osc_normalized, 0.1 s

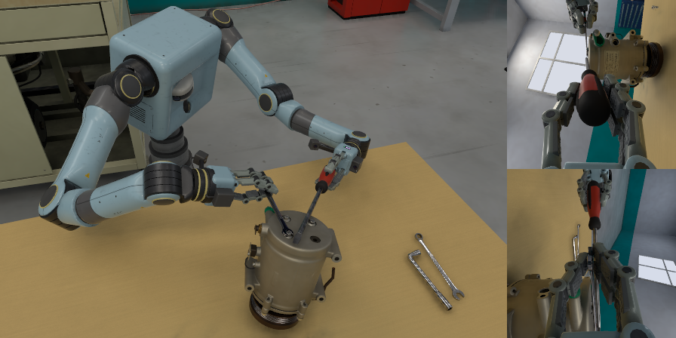R 585 -358 217, 63 69 -36, 20 30 93, 5. L 662 -199 159, -5 -97 23, -5 -23 -97, 30. Camera 851 -938 824, -35 67 -65, 88 47 1

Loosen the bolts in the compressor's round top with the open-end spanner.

[0.009, 0.005, -0.008, 0.003, -0.014, -0.026, 1.00, 0.001, -0.002, -0.001, 0.013, -0.005, 0.002, 0.98]
